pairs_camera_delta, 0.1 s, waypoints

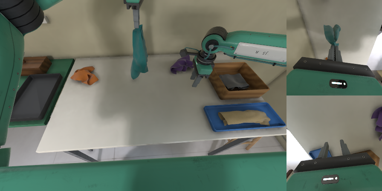R 251 -72 591, -1 60 80, 7 -80 60, 40. L -29 -315 530, 0 59 80, -17 79 -59, 2. Head -3 53. Camera 573, 0 -60 -80

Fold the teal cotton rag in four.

R: position x=+0 y=+0 z=+0 rotation rx=+0.0 ry=+0.2 rz=+0.3 | L: position x=-10 y=+31 z=+3 rotation rx=-0.2 ry=+0.1 rz=+0.0 grip=+1
